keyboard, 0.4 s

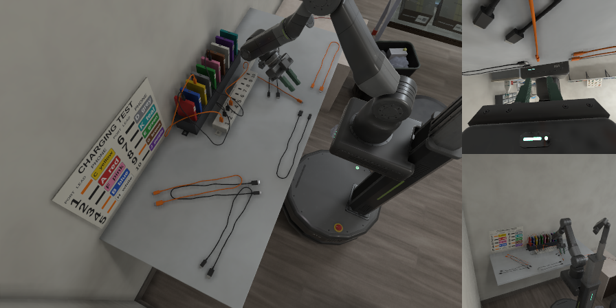R 260 916 784, 67 53 -52, 61 0 79, 32. Base. Camera 991, 0 89 46, 100 0 0

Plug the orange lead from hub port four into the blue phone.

> d12 f21 s7 k1 e1 l1
